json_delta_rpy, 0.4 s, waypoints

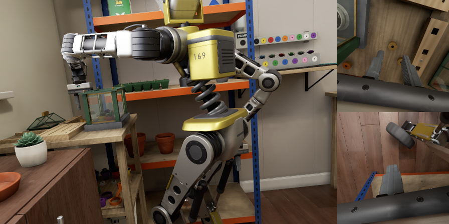R -24 -270 528, -9 11 -99, 64 77 3, 0. L 586 159 912, 0 1 -100, 76 64 0, 36. Base. Camera -469 763 1033, 63 -76 -17, -77 -62 -10

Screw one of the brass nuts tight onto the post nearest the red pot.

{"right": {"position": {"x": -0.1, "y": 0.0, "z": 0.0}}, "left": {"position": {"x": -0.2, "y": -0.1, "z": -71.9}, "rotation": {"roll": -0.2, "pitch": -0.6, "yaw": 0.0}}}
